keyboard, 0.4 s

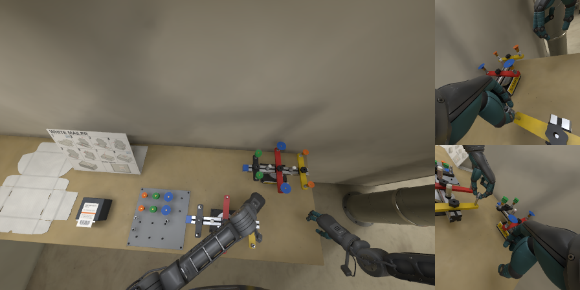R 427 783 -42, 0 100 1, -42 -1 91, 38, tips 15 20 124, 24 73 126, 6 74 125, -10 40 66. L 173 809 41, 0 100 0, -70 0 -71, 10, tips 15 -35 124, 24 -59 125, 6 -60 125, -10 -41 60. Base. Camera 1836, 0 92 40, 100 0 0

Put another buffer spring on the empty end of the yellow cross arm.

R> x1 L> f33 x10
